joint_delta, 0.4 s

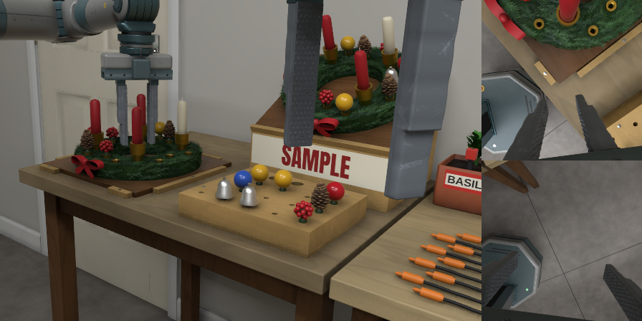R joints -19 125 26 120 -60 76 -140, 457 -393 269, 0 0 -100, 0 -100 0, 128. L joints 87 60 -80 135 -86 96 -13, 433 278 130, 0 0 -100, 100 3 0, 42. Torso joints 614. Base. Camera 244 -697 358, 38 89 -26, 92 -38 4

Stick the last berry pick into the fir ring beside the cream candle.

R501499499501500500500500 L501317490352475506493500 B500500500
